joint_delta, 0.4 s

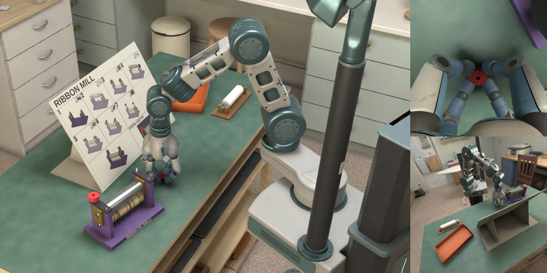R joints 5 -56 17 117 0 45 37, 437 256 18, 0 0 -100, 96 26 0, 22, tips 0 -21 157, 20 0 157, 0 20 157, -21 0 157. Torso joints 504. Base. Camera -579 1028 1090, 59 -55 -59, -67 -74 2

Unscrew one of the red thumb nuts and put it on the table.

R501499499501500499498485t500508497i486499494m502489495r513499494
